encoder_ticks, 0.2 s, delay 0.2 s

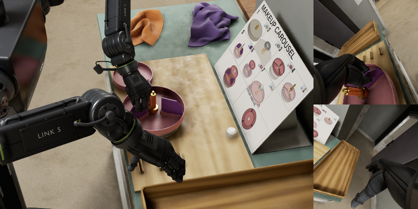R joints -5 118 16 121 95 -55 44, 463 -319 378, 0 0 -100, 100 0 0, 81, tips 13 -10 103, 18 89 104, 3 90 105, -11 90 102, -24 88 86. L joints 93 57 -126 137 29 -41 57, 372 116 112, 5 1 -100, -65 76 -2, 2, tips 13 -30 105, 20 -46 105, 5 -45 106, -9 -36 47, -18 -35 43. Torso joints 831. Base. Camera 517 -969 1205, -6 71 -70, 100 8 0
1996,3390,2233,3427,3125,1418,2546,81,13,-10,103,18,89,104,3,90,105,-11,90,102,-24,88,86,3111,2697,611,3608,2379,1586,2696,2,13,-30,105,20,-46,105,5,-45,106,-9,-36,47,-18,-35,43,831,0,0,2048

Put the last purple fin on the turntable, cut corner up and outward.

1996,3390,2233,3427,3125,1418,2546,81,13,-10,103,18,89,104,3,90,105,-11,90,102,-24,88,86,3111,2697,610,3607,2379,1586,2696,16,13,-25,104,20,-54,105,5,-54,105,-9,-35,50,-18,-34,46,831,0,0,2048
